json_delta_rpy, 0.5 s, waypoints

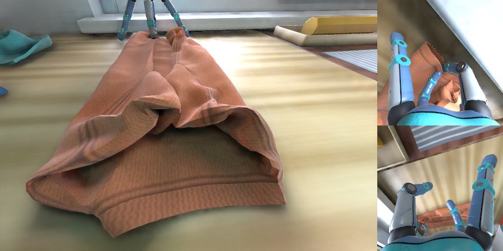R 397 -257 136, -1 0 -100, -49 87 1, 43, tips 0 -28 123, 90 0 114, 0 28 123, -96 0 108. L 587 20 10, -6 0 -100, 100 -2 -6, 0, tips 0 9 119, 84 0 118, 0 -4 116, -85 0 118. Base. Head -8 45. Camera 160 -11 96, 70 -10 -71, -14 -99 0

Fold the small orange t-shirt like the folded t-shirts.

{"right": {"position": {"x": 0.3, "y": 0.0, "z": -0.4}, "thumb": {"thumb_x": 0.0, "thumb_y": -0.1, "thumb_z": 0.0}, "index": {"index_x": 3.1, "index_y": 0.0, "index_z": -2.8}, "middle": {"middle_x": 0.0, "middle_y": 0.1, "middle_z": 0.0}, "ring": {"ring_x": -0.1, "ring_y": 0.0, "ring_z": -0.1}}, "left": {"position": {"x": -3.4, "y": -0.6, "z": -2.8}, "thumb": {"thumb_x": 0.0, "thumb_y": -24.4, "thumb_z": -17.9}, "index": {"index_x": 1.2, "index_y": 0.0, "index_z": -0.2}, "middle": {"middle_x": 0.0, "middle_y": 28.7, "middle_z": -25.5}, "ring": {"ring_x": 7.4, "ring_y": 0.0, "ring_z": 3.7}}, "base": {"forward": 0.2, "left": 0.0, "turn_left": 0.0}, "head": {"pan": -0.1, "tilt": -0.1}}
